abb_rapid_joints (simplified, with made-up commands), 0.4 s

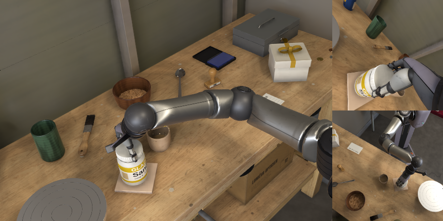R joints 82 57 114 89 46 105 -98, 559 -341 1006, 1 0 -100, 47 -88 0, 69, tips 12 -2 105, 18 80 107, 3 79 106, -11 78 102. Torso joints 738. Camera 419 375 1724, 2 -77 -64, -100 4 -9
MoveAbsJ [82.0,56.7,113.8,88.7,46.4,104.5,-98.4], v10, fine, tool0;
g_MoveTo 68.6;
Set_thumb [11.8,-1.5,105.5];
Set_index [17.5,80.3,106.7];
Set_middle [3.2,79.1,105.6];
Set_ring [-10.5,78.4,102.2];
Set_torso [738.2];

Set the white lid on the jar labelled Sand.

MoveAbsJ [96.7,42.6,90.8,63.8,59.4,117.5,-62.8], v300, fine, tool0;
g_MoveTo 53.1;
Set_thumb [15.3,45.0,99.6];
Set_index [16.3,56.3,107.7];
Set_middle [4.0,63.1,104.4];
Set_ring [-10.5,79.2,102.2];
